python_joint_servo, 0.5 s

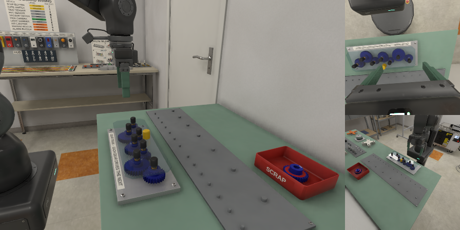R joints -27 11 105 0 64 27, 390 93 167, 0 0 -100, 1 100 0, 110. Torso joints 391. Base. Camera 310 -550 323, 33 87 -35, 94 -34 3
arm.servo_j([-0.465, 0.191, 1.824, 0.000, 1.125, 0.478])
arm.gripper.move(0.110)
torso.move(0.391)
base.move(0.000, 0.000, 0.000)

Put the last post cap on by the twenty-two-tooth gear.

finish()
